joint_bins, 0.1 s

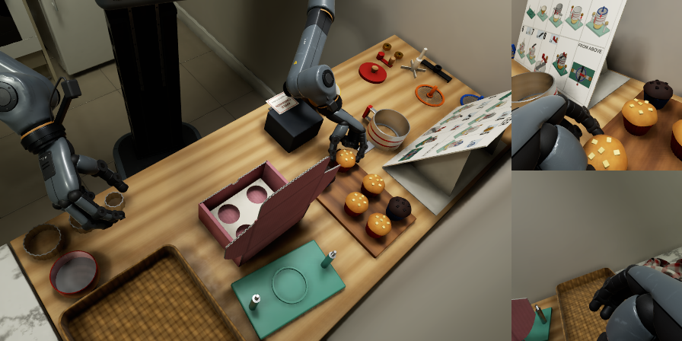R joints 48 88 -63 118 38 -27 117, 637 -225 238, 29 64 -71, 91 -41 0, 40, tips 17 19 124, 26 75 125, 6 75 125, -13 40 67. L joints 17 64 -46 107 9 -68 146, 598 359 50, 54 -20 -82, -26 -96 7, 33, tips 16 -10 124, 26 -77 125, 6 -44 69, -13 -41 62. Torso joints 726. Base. Camera 987 -207 819, -46 33 -82, 42 90 13

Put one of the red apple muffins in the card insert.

128 128 128 128 128 128 128 106 128 128 128 128 128 128 128 128 128 128 128 128 128 132 133 136 134 123 125 49 128 128 128 128 128 128 128 128 128 128 128 128 128 128 128 128
